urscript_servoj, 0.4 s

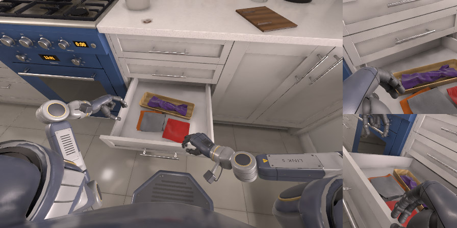R joints 63 75 -147 130 -32 -32 108, 290 -43 142, 6 40 -91, 78 56 29, 6, tips 15 37 124, 23 58 125, 6 58 125, -10 40 66, -21 39 59. L joints 89 18 -54 114 61 -92 -10, 407 268 208, 6 -48 -87, -99 10 -12, 51, tips 14 -14 124, 23 -80 126, 6 -79 126, -10 -40 66, -22 -39 59. Torso joints 333. Base. Head 6 57. Camera 102 7 703, 54 5 -84, 10 -100 0
servoj([1.0972, 1.3049, -2.5571, 2.2679, -0.5654, -0.5670, 1.8780]) # right
rq_move(240) # right
set_thumb([0.015, 0.037, 0.124]) # right
set_index([0.023, 0.058, 0.125]) # right
set_middle([0.006, 0.058, 0.125]) # right
set_ring([-0.010, 0.040, 0.066]) # right
set_little([-0.021, 0.039, 0.059]) # right
servoj([1.5515, 0.3172, -0.9474, 1.9898, 1.0596, -1.5982, -0.1711]) # left
rq_move(121) # left
set_thumb([0.014, -0.014, 0.124]) # left
set_index([0.023, -0.080, 0.126]) # left
set_middle([0.006, -0.079, 0.126]) # left
set_ring([-0.010, -0.040, 0.066]) # left
set_little([-0.022, -0.039, 0.059]) # left
set_torso([0.333])
set_base([0.000, 0.000, 0.0000])
set_head([0.0981, 0.9994])

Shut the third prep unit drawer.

servoj([1.3336, 1.1727, -2.5542, 2.2764, -0.3697, -0.4665, 1.4976]) # right
rq_move(255) # right
set_thumb([0.015, 0.040, 0.123]) # right
set_index([0.024, 0.057, 0.125]) # right
set_middle([0.006, 0.055, 0.125]) # right
set_ring([-0.011, 0.040, 0.066]) # right
set_little([-0.021, 0.039, 0.060]) # right
servoj([1.5509, 0.3261, -0.9407, 2.0042, 1.0728, -1.5989, -0.1620]) # left
rq_move(108) # left
set_thumb([0.015, -0.012, 0.124]) # left
set_index([0.023, -0.082, 0.126]) # left
set_middle([0.006, -0.082, 0.126]) # left
set_ring([-0.010, -0.040, 0.067]) # left
set_little([-0.021, -0.040, 0.059]) # left
